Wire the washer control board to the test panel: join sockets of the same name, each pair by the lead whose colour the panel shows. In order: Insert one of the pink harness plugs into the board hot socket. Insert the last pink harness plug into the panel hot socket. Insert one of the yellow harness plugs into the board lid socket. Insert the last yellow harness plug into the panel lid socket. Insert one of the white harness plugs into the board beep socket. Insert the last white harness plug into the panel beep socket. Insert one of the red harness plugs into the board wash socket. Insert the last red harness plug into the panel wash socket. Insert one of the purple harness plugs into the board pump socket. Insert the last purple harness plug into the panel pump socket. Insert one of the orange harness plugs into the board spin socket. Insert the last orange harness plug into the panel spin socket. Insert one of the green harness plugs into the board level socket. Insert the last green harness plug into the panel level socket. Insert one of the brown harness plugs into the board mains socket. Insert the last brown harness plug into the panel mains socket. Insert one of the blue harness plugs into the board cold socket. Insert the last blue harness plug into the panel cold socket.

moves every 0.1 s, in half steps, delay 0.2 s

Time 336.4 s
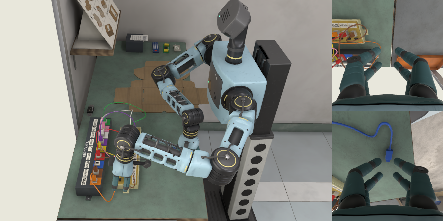C539 R531782509494599486592500461024t519480631i519520631m481520631r481480631e505731587 L468745448485599500503500400028t519522631i519478631m481478631r481522631e551705434

R500522500r500506500
R500514500t500504500i500495500m500495500
Rt500504500i500495500m500495500r500506500
R500506502t500504500i500495500m500495500r500504500
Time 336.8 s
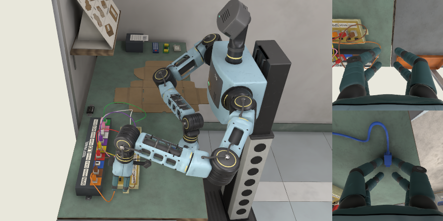C539 R531786509494599487590500456017t519483631i519517631m481516631r481485631e506732587 L468745448485599500503500400028t519522631i519478631m481478631r481522631e551705434

Rt500504500i500495500
R498504502t500505498i500491496m500491496r500509496
R492494504t500514493i500476488m500478488r500522488
R486478504t500521488i500466479m500470480r500531479
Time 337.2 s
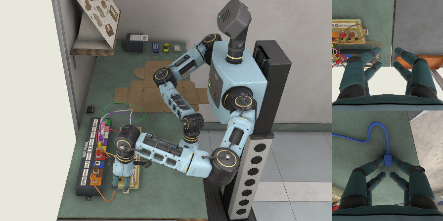C539 R531786508494599487590500455013t519486631i519515631m481512631r481489631e506732587 L468745448485599500503500400028t519522631i519478631m481478631r481522631e551705434

R476452502496504500500t500519490i500469482m500476485r500524484e484474506
R470434504494510496500t500513495i500477489m500484492r500517491
R464430505486524492500t500507497i500484493m500492496r500509496
R460438509478540486500t500509497i500482492m500489495r500511495
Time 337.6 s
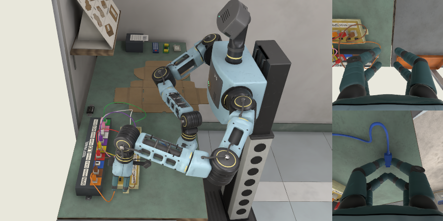C539 R527781508494599486589499454009t519489629i519513630m481506628r481495628e504730588 L468745448485599500503500400028t519522631i519478631m481478631r481522631e551705434

R460450513470556480500t500511495i500479490m500486493r500514492
R460460515462566473500t500514494i500476488m500483491r500517490
R462468517460572467500t500516493i500474487m500481489r500520489
R462470517461574463500t500518492i500472485m500479487r500522487
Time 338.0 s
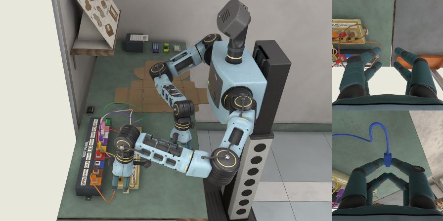C539 R522772509498597475576486437009t519488630i519513630m481506628r481495628e502730594 L468745448485599500503501400028t519522631i519478631m481478631r481522631e551705434

R462472517461574459500t500519490i500470482m500477485r500524484
R460472517461572455500t500518491i500471483m500477486r500523485 L502500504
R460474517463570451500i500471484m500478487r500522486 L508494516498500502500
R462474517463568447500 L518484532498498504500
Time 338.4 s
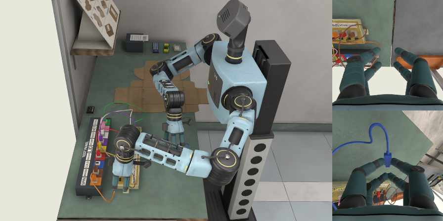C539 R515766511503588452535454418008t519488630i519513630m481506628r481495628e503739611 L468745448485599500503501400028t519522631i519478631m481478631r481522631e551705434

R462474517463566443500 L533468560498498508500
R464472515463562439500 L547454589500496510500
R462474515465558435500t499517492i500472484m500479487r500521486 L560442611500496514500
R462474515467556434500 L568434625500494514500
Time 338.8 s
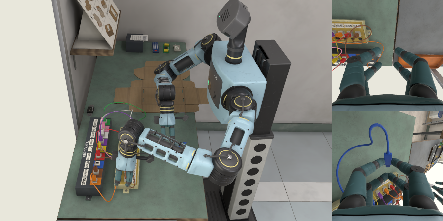C539 R509761513507575434488435425008t519488630i519513630m481506628r481495628e509746622 L472741455482598499504500400028t519522631i519478631m481478631r481522631e553704433

R462474517467552430500 L572432633500494516500
R462474517467548428500 L572430635500494514500
R462474515467544426500 L574430637500496514500
R462474515467542424500 L572430637500496514500e450468521
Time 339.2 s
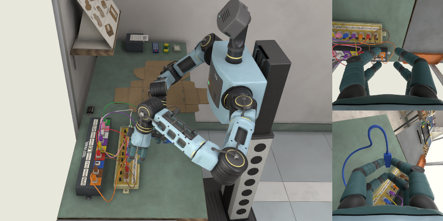C539 R503756515511558419444436447009t518488630i519513630m481506628r481495628e517752629 L482730475473596497508499400028t519522631i519478631m481478631r481522631e555702433

R462474515469536420500 L572432637500496514500
R462474515469532418500 L568436637500494516500
R462474513471528420500 L556450635500494514500e417440551
R464476513473524424500 L542468629500494514500e423426559
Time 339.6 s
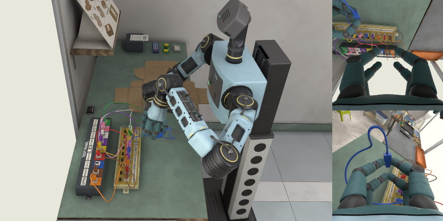C539 R496751517514538408412462471009t518488630i519513630m481506628r481495628e524757631 L493719496465593496510499401028t519522631i519478631m481478631r481522631e546697437

R472480512477518436500 L524486606500496510500e437434555
R480486508483514452500 L513498580500498508500
R490494504488508472500 L505504550
Rt501514494i499476488m500483490r500518490
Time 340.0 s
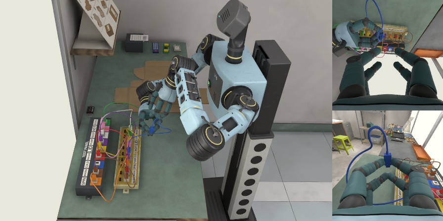C539 R491748519514520403401495485009t518488630i519513630m481506628r481495628e528760630 L497715514459591494513499401028t519522631i519478631m481478631r481522631e535687445

R500500500t501508497i499484493m500491495r500510495
Rt500506498i499487495m500494497r500506497
Ri499487495
Ri499487495
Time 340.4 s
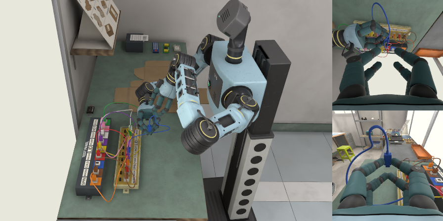C539 R490747519513517402401500487010t519487630i519513631m481507629r481495629e529761630 L497715517458590494513500401028t519522631i519478631m481478631r481522631e533686447

Ri499487495
L498508500t500498499i500504499m500503499r500496499
L492524500502498500500t500492498i500512496m500511497r500488496
L480548498504496500500t500497499i500505498m500504499r500495498
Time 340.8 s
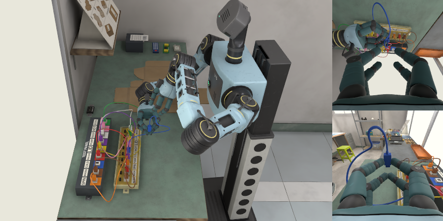C539 R490747519513517402401500487010t518487630i519513631m481507629r481495629e529761630 L497715517458591494513500401027t519522631i519479631m481479631r481521631e533686447

L468576496504494500500t500492498i500512496m500512497r500488496
L460592493504494500500t500503501i500495502m500496502r500505502
L460594493
L466582496i500492503
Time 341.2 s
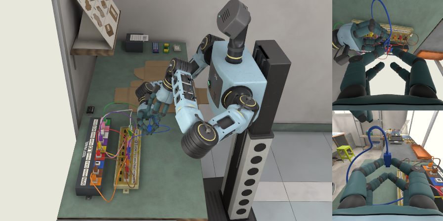C539 R490747519513517402401500487010t518487630i519513631m481507629r481495629e529761630 L493723516458591495515502401011t519515629i519488628m481487629r481512628e533689447

Ri499487495 L474562498i500494502
Ri499487495 L484540498t500496500i500504500m500505500r500496500
Ri499487495 L492524500m500505500
Ri499487495 Lm500505500
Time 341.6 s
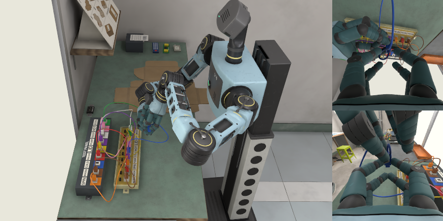C539 R490747519513517402401500487010t518487630i519514631m481507629r481495629e529761630 L488736515458591495517503401023t519519631i519480632m481482631r481519631e532697446

Ri498487495 Lt500496500i500506500m500505500r500496500
Ri498487495 Lt500496500i500505500m500504500r500496500
Ri498487495 Lt500496500i500505500r500496500
Rt500504498i499493497m500496498r500504498 Lt500494498i500511496m500511496r500490497
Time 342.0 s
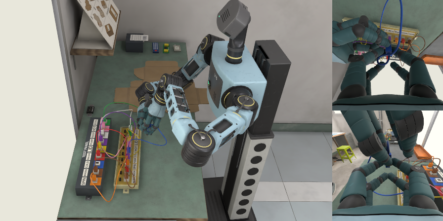C539 R490747519513517402401500487010t518487630i519513631m481507629r481495629e529761630 L487737515458591495517502401012t519514631i519486631m481488631r481513631e532697446

R502500502t500501500i500499500m500499500r500501500 Lt500484492i500525487m500524487r500477488
R502500510t500498500i500502500m500502500r500498500 Lt500480490i500530483m500528483r500473484
R500498526t500496500i500504500m500504500r500496500 Li500527484m500523486r500478486
R497494552504498504500t500493500i500506500m500509501r500490501 L494502498t500475486i500536474m500531476r500469477
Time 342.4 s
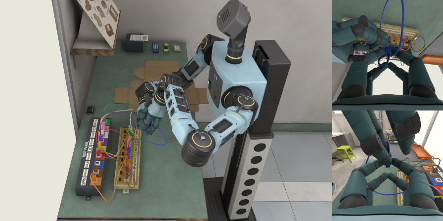C539 R490747519513517402401500487012t518487630i519514631m481507629r481494629e529761630 L487737515458591495517502401006t519512630i519489631m481495629r481506629e532697446

R493490580510496514500i500506499m500510501r500489501 L480502494500502500500t500470480i500542464m500537467r500463468
R493488602520492526500t500495501i500504500m500510502r500489502 L452502483500504500500t500470480i500543463m500537466r500462467e502496500
R492490610531488542500m500507501r500492501 L418504471498506500500t500470480m500537466e500496500
R492492612541482555500 L389504460498508502500
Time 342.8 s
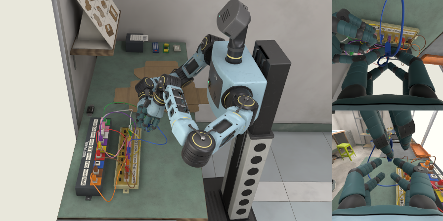C539 R489746529513522403401495485025t518479631i519521631m481517630r481483630e530759638 L484737514458591496516503401005t519511629i519490630m481496628r481506629e532698445

R494494610547480563500i500501500 L367508450498510502500
R494496608551476567500m500502500 L355514446498512502500
R496496608553472567500r500499500 L349520442498512502500
R496496608553466563500 L353528444498512502500
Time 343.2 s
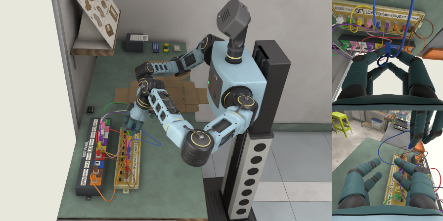C539 R488745547511547413409470472027t518478631i519522631m481521631r481479631e526749650 L465738508459591497511502401005t519511629i519490630m481496628r481505629e531698447

R496496608555462559500 L365536450498512502500
R496498608557458555500 L387550458e461516539
R496498606557456555500 L416564471498506504500e474520532
R496498606559454551500 L446576481
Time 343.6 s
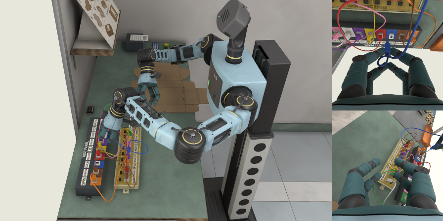C539 R487745564506573432430454445028t518478631i519522631m481522631r481478631e523738659 L442743500459591499504501400005t519511629i519490630m481496628r481505629e525701453

R496498606559450547500 L468582492
R496498606561448541500 L484578496
R496498606564446535500 L490564498
R496498604564446531500e492438522 L496544500
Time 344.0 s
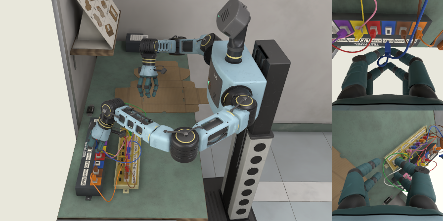C539 R486745581498591458460461417028t518478631i519522631m481522631r481478631e521729664 L435755497458591499503500400005t519511629i519490630m481496628r481505629e522705456

R499500598562446527500e498428528
R499500588556452523500e504434528
R499500570544464519500
R499500548530476512500 L502502500
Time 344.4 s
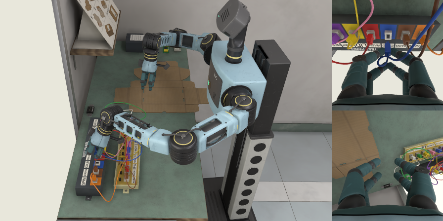C539 R485745596491598485488484402028t518478631i519522631m481522631r481478631e521722667 L434761497458591499503500400005t519511629i519490630m481496628r481505629e522708457

R502500526518486506500
hold
L502502500
R502502500
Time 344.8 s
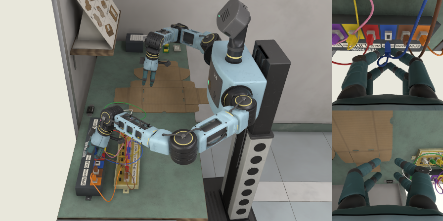C539 R485745604485599499502499400028t518478631i519522631m481522631r481478631e522716670 L434761497458591499503500400005t519511629i519490630m481496628r481505629e522708457

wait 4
R502502498 L502502498
L504502496
hold
hold
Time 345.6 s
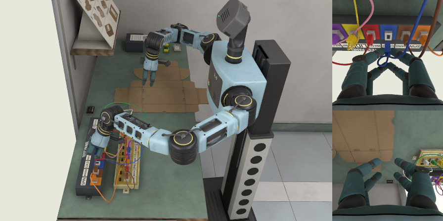C539 R485745604485599500503500400028t518478631i519522631m481522631r481478631e522716670 L434761497458591499503500400005t519511629i519490630m481496628r481505629e522708457

R504500498
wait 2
L500514502498504502500
R502502500 L500524502498506502500
L500530502
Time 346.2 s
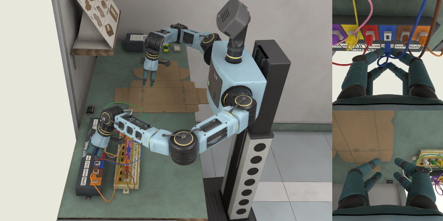C539 R485745604485599500503500400028t518478631i519522631m481522631r481478631e522716670 L434761497458591499503500400005t519511629i519490630m481496628r481505629e522708456

L500526500
L502522500
L502520498
L504520498
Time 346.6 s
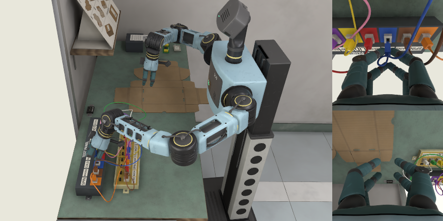C539 R485745604485599500503500400028t518478631i519522631m481522631r481478631e522716670 L434765497457590499501499400005t519511629i519490630m481496628r481505629e522710457

L502520498
L502520498
L502522498
L500522498
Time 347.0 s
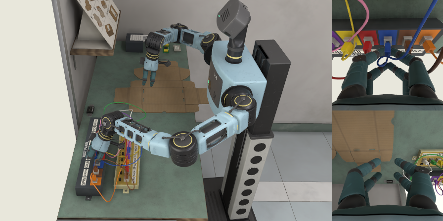C539 R485745604485599500503500400028t518478631i519522631m481522631r481478631e522716670 L434767497457590499501499400005t518510629i519490630m481496628r481505629e522711457

hold
hold
hold
hold
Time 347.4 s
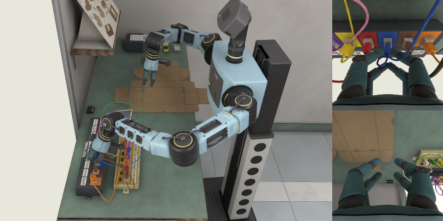C539 R485745604485599500503500400028t518478631i519522631m481522631r481478631e522716670 L434768497457590499501499400005t518510629i519489631m481496628r481505629e522711457

L502520498
L500530498
L500532498
L500528498
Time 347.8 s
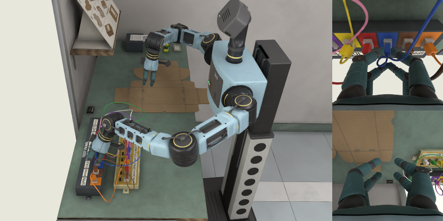C539 R485745604485599500503500400028t518478631i519522631m481522631r481478631e522716670 L434769497457590499501499400005t518510629i519489630m481496628r481505629e522712457

L500518498
L500506498
L500504498
hold
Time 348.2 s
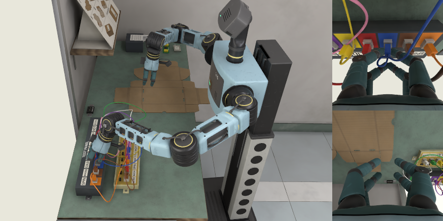C539 R485745604485599500503500400028t518478631i519522631m481522631r481478631e522716670 L434769497457590499501500400005t518510629i519490630m481496628r481505629e522712457

hold
hold
Lt500473484i500540468m500534471r500466471
Lt500486493i500525485m500518487r500481487
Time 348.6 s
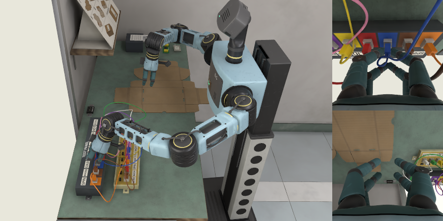C539 R485745604485599500503500400028t518478631i519522631m481522631r481478631e522716670 L434769497457590499501500400005t518510629i519490630m481496628r481506629e522712457

L504500500t500501500i500502498m500495500r500503500
L508490500t500507502i500493500m500486502r500512502e500486496
L518470498t500508503i500492501m500487503
L530444498t500510502i500489501m500487502r500512502
L544416501i500490500m500491501r500509501
L554394503t500503499i500492500
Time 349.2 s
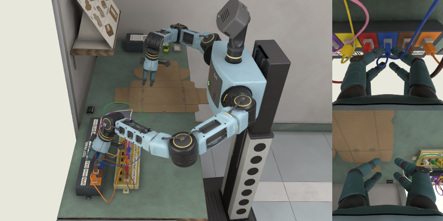C539 R485745604485599500503500400028t518478631i519522631m481522631r481478631e522716670 L435766497457590499501499400018t518518631i519483631m481485630r481515630e523709455

L564384507500500502500
L572384513i500499500
L586400533500500506500i500502500
L601420555500500510500i500503500e526462476
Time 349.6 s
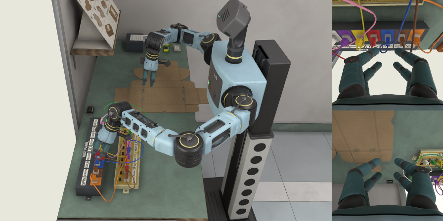C539 R485745604485599500503500400028t518478631i519522631m481522631r481478631e522716670 L442753497456590499501499400031t518522631i519475631m481478631r481522631e527705451

L617444580500498516500i500503500
L627462598500498520500
L629474604500498520500
L623480602502498520500
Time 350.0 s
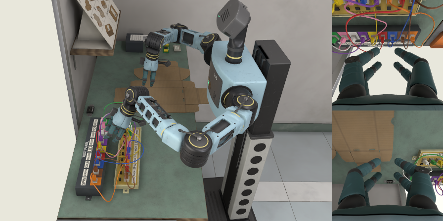C539 R485745604485599500503500400028t518478631i519522631m481522631r481478631e522716670 L459737506450587499501499400029t518522631i519477631m481478631r481522631e532698446

L601486583502500516500
L577490561502500512500
L547494537
hold
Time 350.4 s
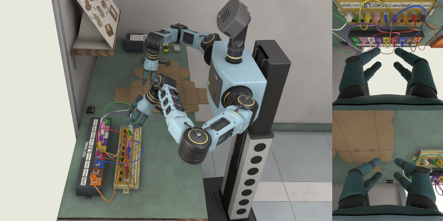C539 R485745604485599500503500400028t518478631i519522631m481522631r481478631e522716670 L476734522441581498502500400028t518522631i519478631m481478631r481522631e528697449

hold
L504502502
hold
hold
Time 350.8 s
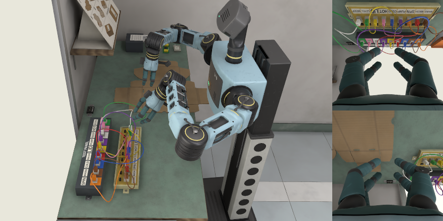C539 R485745604485599500503500400028t518478631i519522631m481522631r481478631e522716670 L480733525440580499502500400028t518522631i519478631m481478631r481522631e527696451

hold
L490508486500504496500t500496500i500504500m500504500r500496500
L472518468500508490500t500493498i500512496m500512496r500488496
L445532439498514482500t500497500i500504500m500504500r500496500
L421548415498520474500t500491497i500516495m500516495r500485495
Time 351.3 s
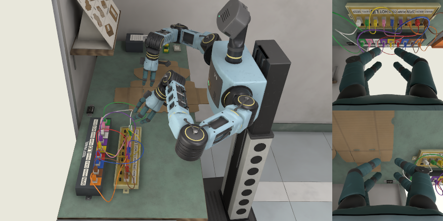C539 R485745604485599500503500400028t518478631i519522631m481522631r481478631e522716670 L479734524441581500501500400021t518519630i519481630m481481630r481519630e528697449

L407560403498524470500t500502501i500497501m500498501r500503501
L403572403498524470500t500493498i500511496m500512496r500488496e514522484
L415582425498518476500t500504502i500492503m500492503r500507503e500518498
Re498502498 L431588451498512484500e486522512
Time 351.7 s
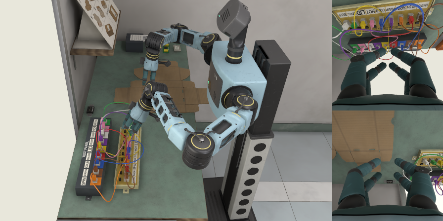C539 R485745604485599500503500400028t518478631i519522631m481522631r481478631e522716670 L465743510455589505489500401011t518515629i519488629m481489629r481512629e533701445

L452578475
L468560492i500496501
L484538498
hold
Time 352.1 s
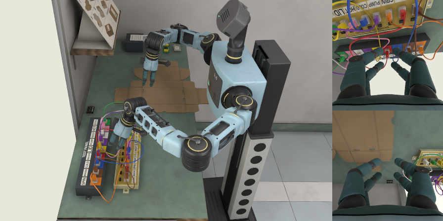C539 R485745604485599500503500400028t518478631i519522631m481522631r481478631e522716670 L456755504462592506484500401019t518517631i519483631m481483631r481517631e531704446

Lr500501500
hold
hold
L498510500i500501500m500502500r500498500
